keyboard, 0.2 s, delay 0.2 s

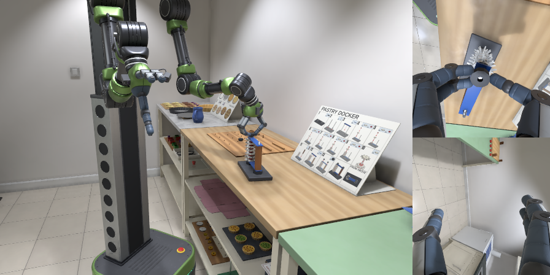R -125 107 675, 40 45 -80, 21 -89 -40, 126, tips 0 -75 146, 12 74 147, -12 74 147. L 203 329 1240, -2 100 0, 93 2 37, 23, tips 0 21 130, 12 -19 131, -12 -19 131. Base. Camera 482, 0 26 96, 100 -1 0

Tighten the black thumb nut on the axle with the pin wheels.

L> d1 e12 x17
